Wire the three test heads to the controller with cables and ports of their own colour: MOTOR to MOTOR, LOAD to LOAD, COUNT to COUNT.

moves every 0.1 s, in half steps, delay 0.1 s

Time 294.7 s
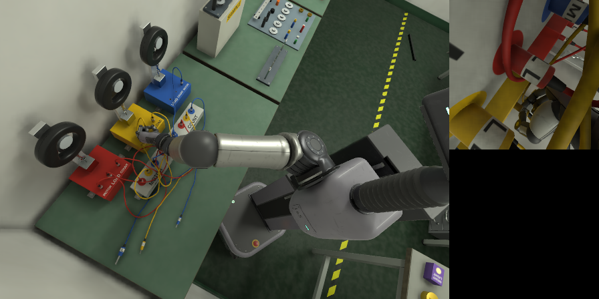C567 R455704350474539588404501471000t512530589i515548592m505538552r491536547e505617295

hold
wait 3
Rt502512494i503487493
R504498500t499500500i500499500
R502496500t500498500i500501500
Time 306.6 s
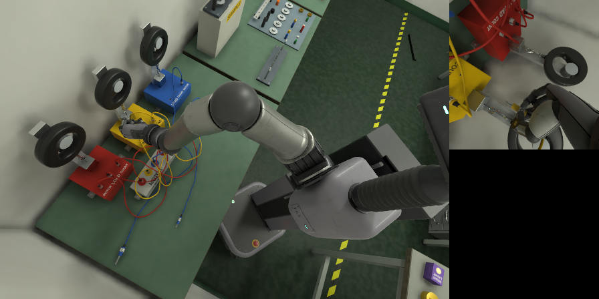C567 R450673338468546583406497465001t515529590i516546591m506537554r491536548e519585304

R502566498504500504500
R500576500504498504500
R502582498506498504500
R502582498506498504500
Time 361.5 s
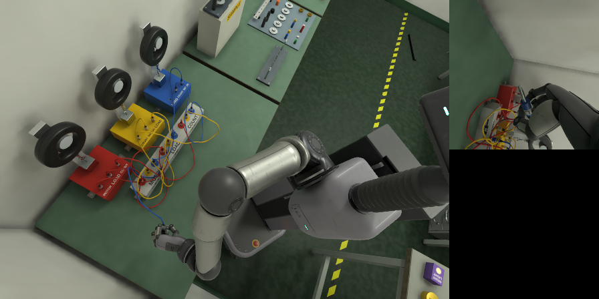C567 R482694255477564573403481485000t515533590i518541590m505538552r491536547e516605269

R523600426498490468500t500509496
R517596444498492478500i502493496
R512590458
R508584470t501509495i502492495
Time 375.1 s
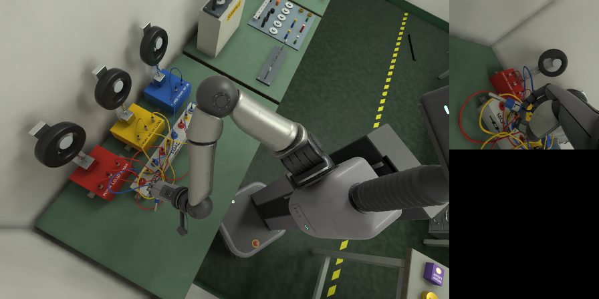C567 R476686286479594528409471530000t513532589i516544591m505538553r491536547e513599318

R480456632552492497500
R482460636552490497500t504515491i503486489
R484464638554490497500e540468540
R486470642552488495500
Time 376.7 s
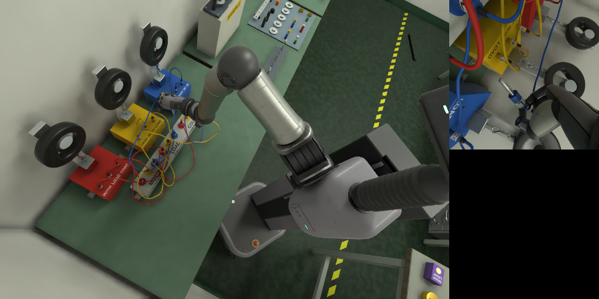C567 R475683377468540586405490469000t513535590i516541591m505538553r491536547e524593333

R505508564524488492500
R502502538
R502500518
hold
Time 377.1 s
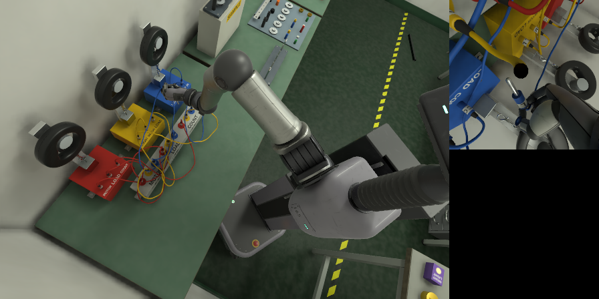C567 R475685387464531588407499462000t513535590i516541591m505538553r491536547e522598336

R502498500502500502500
hold
hold
hold
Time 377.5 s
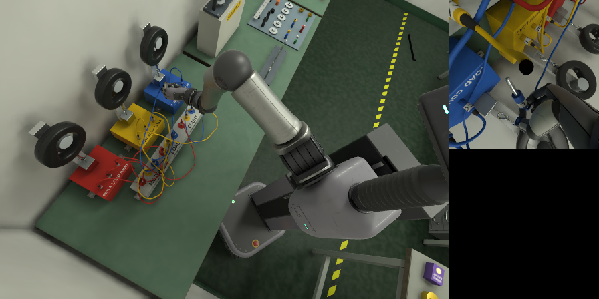C567 R476685388463530588408498462000t513535590i516541591m505538553r491536547e522599336

hold
hold
hold
R498500498
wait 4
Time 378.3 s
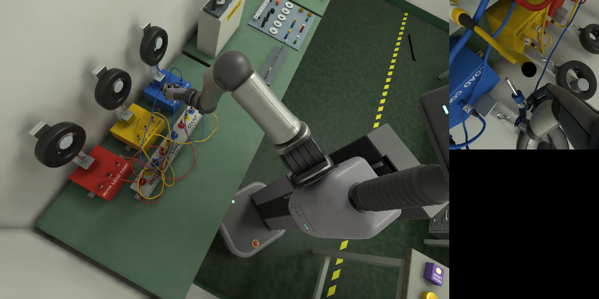C567 R475685388463530588408498462000t513535590i516541591m505538553r491536547e522599336

Rt504513493i503488491m500500501r500500501
Rt501497503i499504502m500500502r500499504
Rt500478508i497526507m500499505r500498506
R502496498t499468507i497534506m500499508r500499505
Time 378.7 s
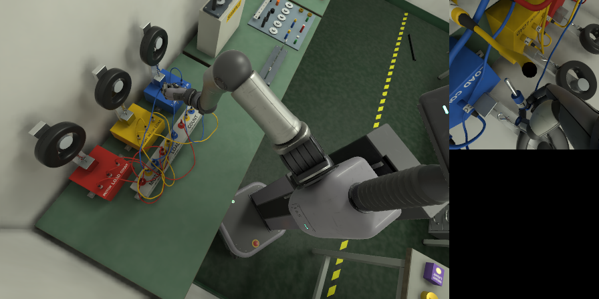C567 R475685388463530588408498462000t513533591i516544593m505538554r491535549e522599336

Rt499474504i497533502r500499505
Ri499515500m500500505
Ri500503500m500500502
hold
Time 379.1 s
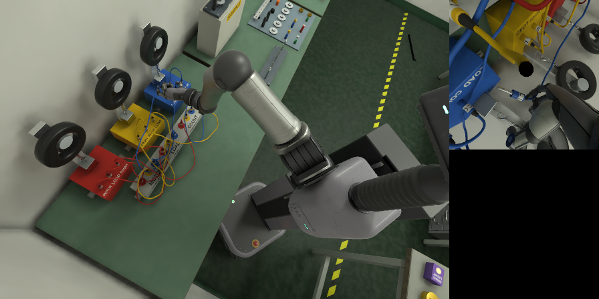C567 R475685387463530588408498462041t512504598i512578598m505536562r492534555e522599336

Ri500498500
hold
R502498500i500499500
hold
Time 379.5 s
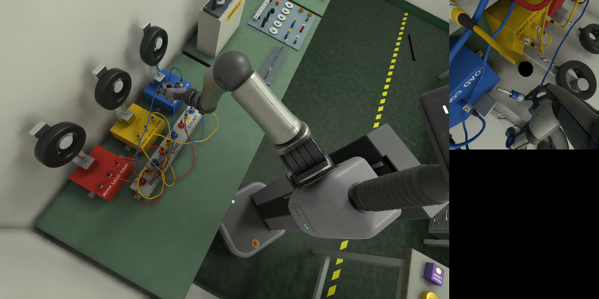C567 R475685387463530588408498462040t512503598i513576598m505536562r492534555e522599336

R502496500
hold
hold
hold
R502492498
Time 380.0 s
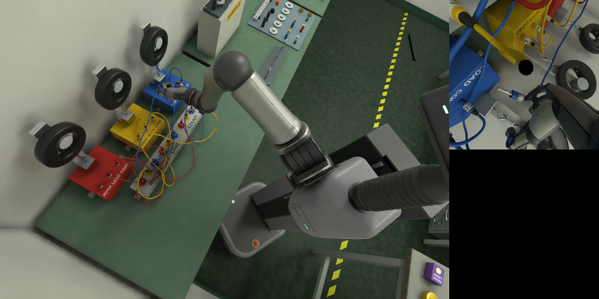C567 R475684388463530588408498462040t512503598i513576598m505536562r492534555e522599336

R502486498
R502482498
hold
hold
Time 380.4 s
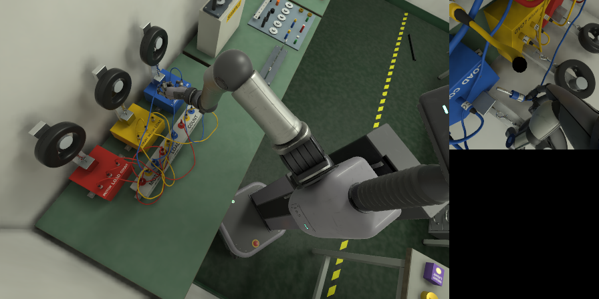C567 R476683388463530588408498462040t512503598i513576598m505536562r492534555e522598336

hold
hold
hold
hold
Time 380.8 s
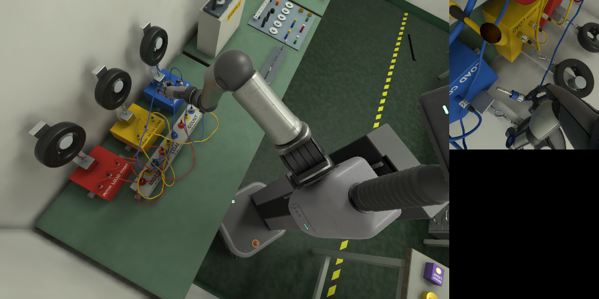C567 R476682388463530588408498462040t512503598i513576598m505536562r492534555e522597335

hold
hold
hold
hold
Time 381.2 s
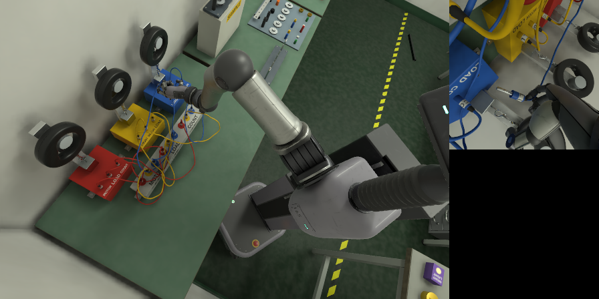C567 R476682388463530588408498462040t512503598i513576598m505536562r492534555e522597335

hold
hold
R498506500
R496512502
R494518504
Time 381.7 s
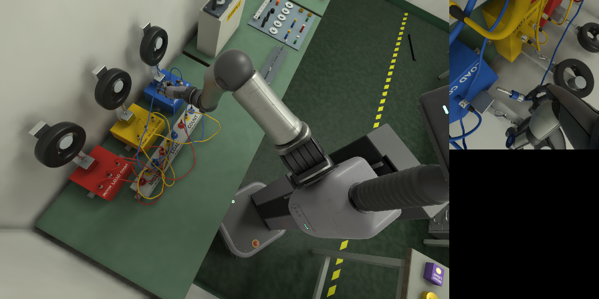C567 R476682388463530588408498462040t512503598i513576598m505536562r492534555e522597335

R494520506
R492520504
R494522504
R494522504
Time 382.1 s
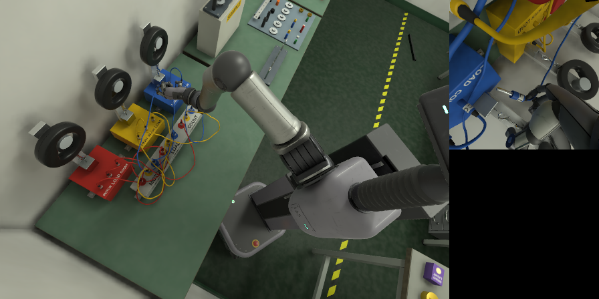C567 R474686389463530588408498462040t512503598i513576598m505536562r492534555e521600337

R494522504
R494522504e504522520
R494520504
R496514502
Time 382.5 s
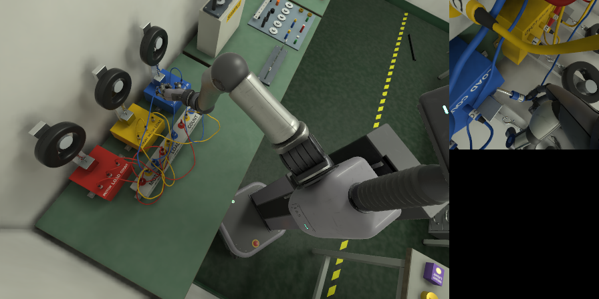C567 R473689390463530588408498462040t512503598i513576598m505536562r492534555e521604339

hold
hold
hold
hold
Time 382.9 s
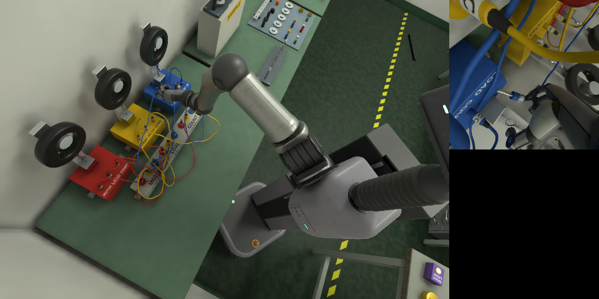C567 R473691390463530588408498462040t512503598i513576598m505536562r492534555e522605341

R498500500
R496504498
R494506498
R494508498
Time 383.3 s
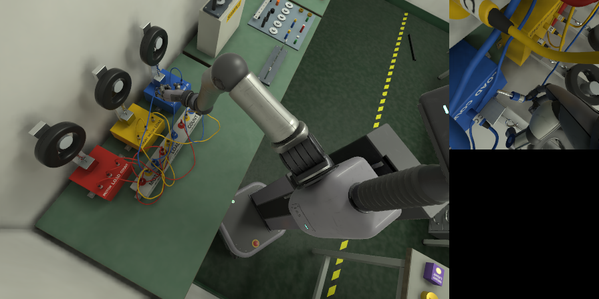C567 R472692390463530588408498462040t512503598i513576598m505536562r492534555e522606341

R496508498
R500508498
R502508498
R502508498
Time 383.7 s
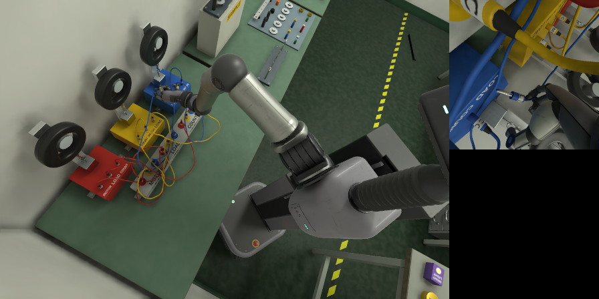C567 R472693390463530588408498462040t512503598i513576598m505536562r492534555e522607342

R500510498
R500508498
R500506498
hold
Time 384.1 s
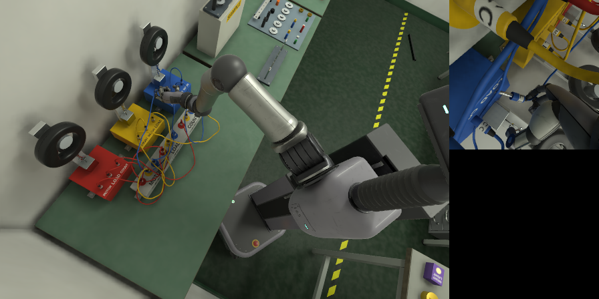C567 R472695390463530588408498462040t512503598i513576598m505536562r492534555e522609342

hold
hold
hold
R508496500
R514492500
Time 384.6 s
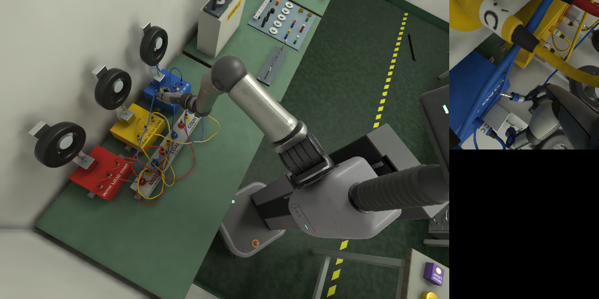C567 R472695390463530588408498462040t512503598i513576598m505536562r492534555e522609343

R520488498
R522488498
R522490496
R522492498
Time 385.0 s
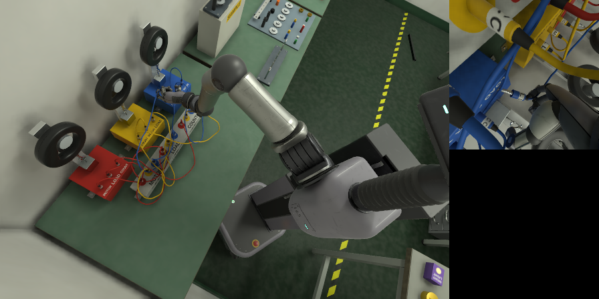C567 R474694390463530588408498462040t512503598i513576598m505536562r492534555e522608342

R524492498
R524494498
R524494498
R522496498
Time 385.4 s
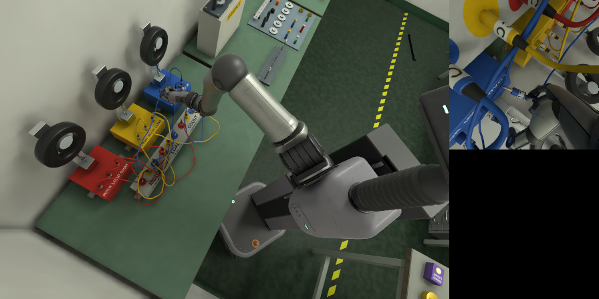C567 R477693390463530588408498462040t512503598i513576598m505536562r492534555e522607341

R516496498
R510498498
hold
hold
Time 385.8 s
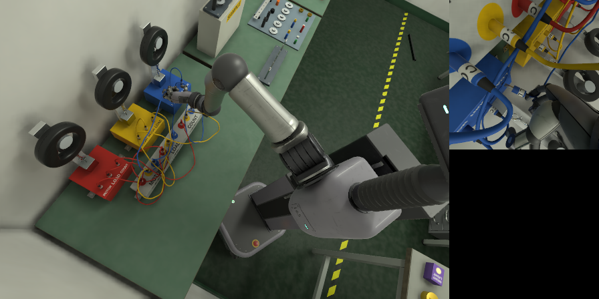C567 R480693390463530588408498462040t512503598i513576598m505536562r492534555e522606341

hold
hold
R498500498496500496500
R494502498490500494500
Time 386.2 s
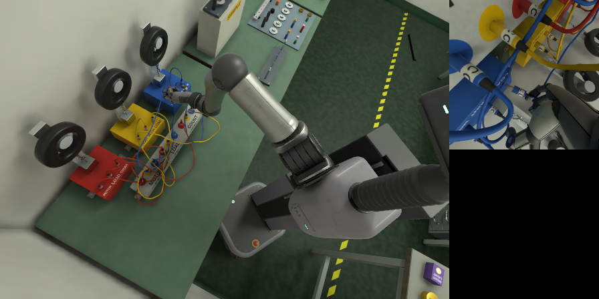C567 R480693390463530588408498462040t512503598i513576598m505536562r492534555e522606341

R490504496486502492500
R490504494484502492500
R492506492484502492500
R492508492486500494500
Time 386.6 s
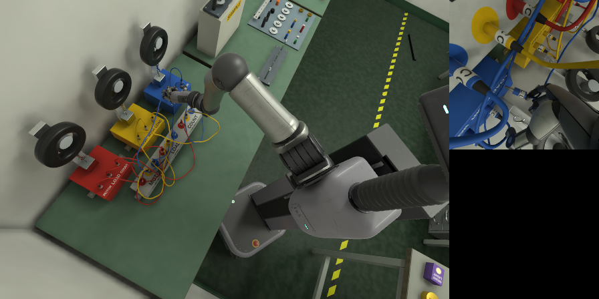C567 R479694390465536586407499463040t512503598i513576598m505536562r492534555e522605340

R494510494486500494500e506496506
R496512494486500494500e508496508
R498512494488500494500
R500512494490500494500
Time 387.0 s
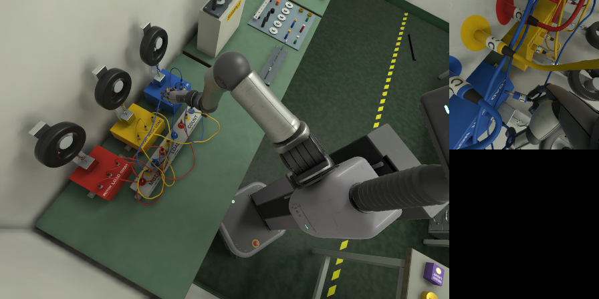C567 R478696389466544583407499463040t512503598i513576598m506536562r492534555e522604340

R500510496m499501501
hold
hold
hold
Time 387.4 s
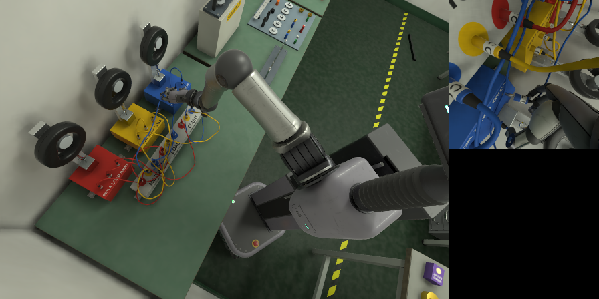C567 R478696388467548581407499463040t512503598i513576598m506536562r492534555e523603341

hold
Rm499502502
Ri499500500
hold
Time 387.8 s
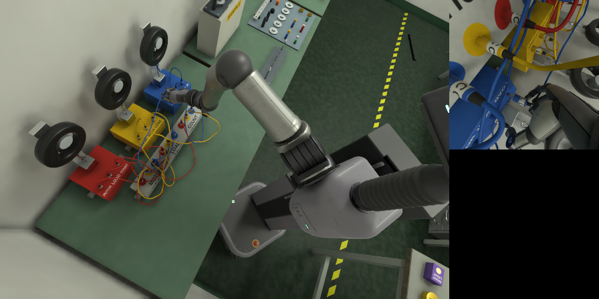C567 R479697389467549581407499463040t512503598i513575598m506536561r492534555e523603341

Rm499502502
Rm499501502
hold
Rm500499500
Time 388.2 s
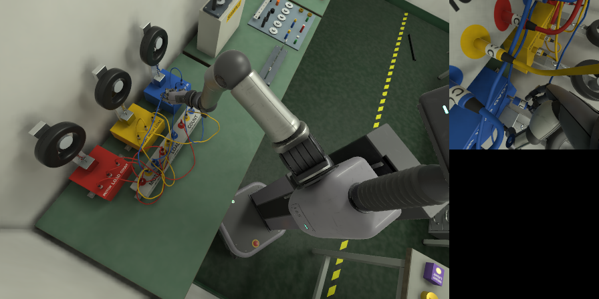C567 R478698388467549581407500463041t512503598i512576598m504538563r492534555e523603341

R500498498t501507493i501492493m501499499
R496500498t501511493i501488493
R494500498t501510495i502489495
R492502496t500509498i501491499
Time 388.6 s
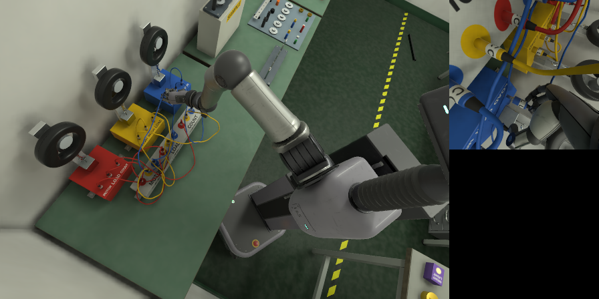C567 R478697388468549581407500463030t513510593i513568593m505537563r492534555e523603341

R494502496498502500500t500504499i500500499
R494502496
R492502498
R490502496t501500500i500501500
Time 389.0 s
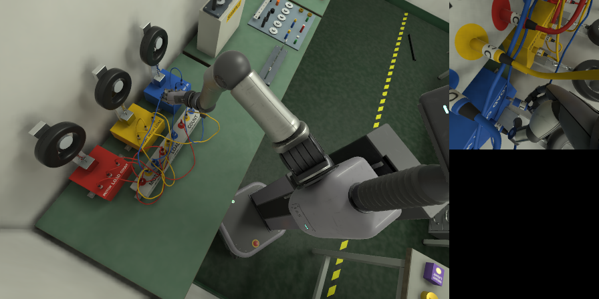C567 R477698388468549581407500463021t513517590i513564591m505537563r492534555e523604341

R490502496500500498500t501501500
R490502496t500502500
Rt500503500
Rt500501500i500497500m500500499
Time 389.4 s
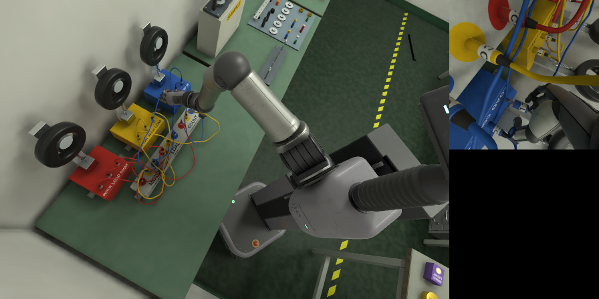C567 R476698388469549581407500464020t514518590i513565591m505537563r492534555e522604341

Rt500505498i501492498m500500498r500500499
R496500496t501512496i502486495m500500497r500500498
Rt502516494i503484493r500500497
Rt502513496i502488496m500500497
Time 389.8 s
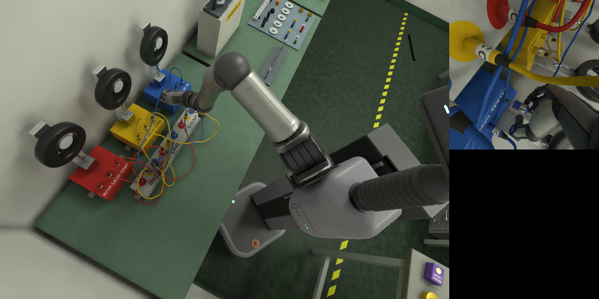C567 R475699388469550581407500464010t514524589i515557589m505536560r492533553e522604341

Rm500500497r500500498
Ri501491497r500500498
Rt502516492i503483492m500500497r500500498
Rt503519489i504481489r500501498
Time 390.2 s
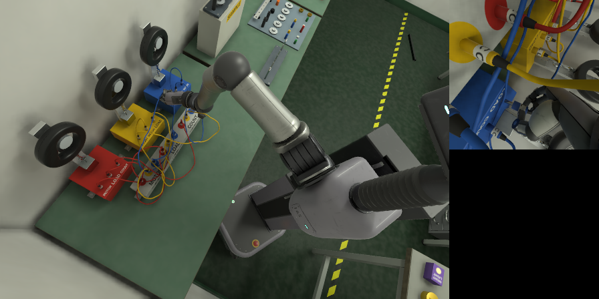C567 R475698387469550581407500464003t515530588i515554589m505536556r492533550e522604341

Rt503520488i504480488m500500498
Rt503521486i504479486m500501498
Rr500501499
Rt504522485
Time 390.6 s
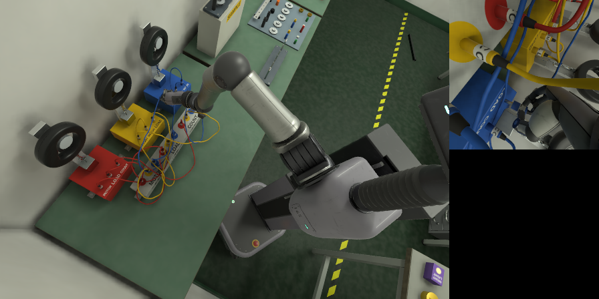C567 R475698387469550581407501464002t515530589i515552591m505537554r492534548e522604341

Ri505478485
hold
Rt504523484r499501499
R502508502
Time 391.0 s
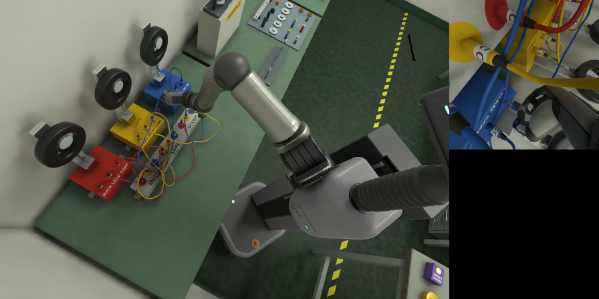C567 R475698387469550581407501464002t514530590i515552592m505537553r492535547e522604341

R504516504
R506524504
R506530504498500500500
R504532504
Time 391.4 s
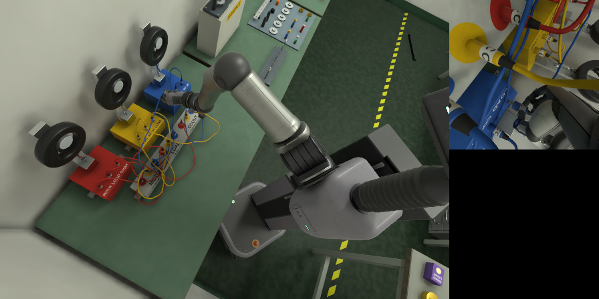C567 R475700388468549581407500464002t514531590i515552592m505537553r491536547e522605341

R504530502
R504534502
R504538502
R504536504
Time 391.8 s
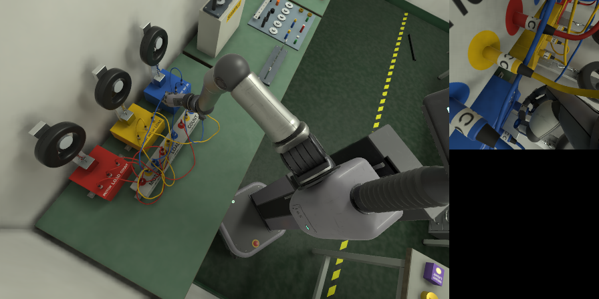C567 R476703388468550581407499463001t513531590i515552591m505537553r491536547e523608343

R504532502
R504532502
hold
R500516502
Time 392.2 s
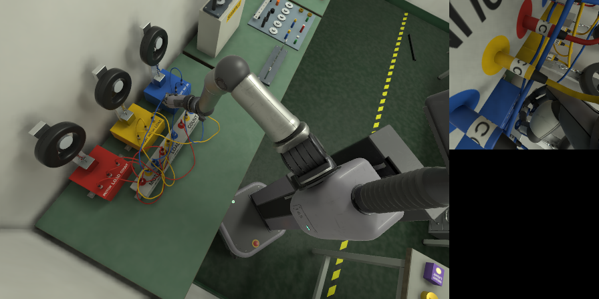C567 R476705388467549581407498463001t511531589i515552592m505537553r491536547e523611345

R498502502
R498500502
R498500502
hold
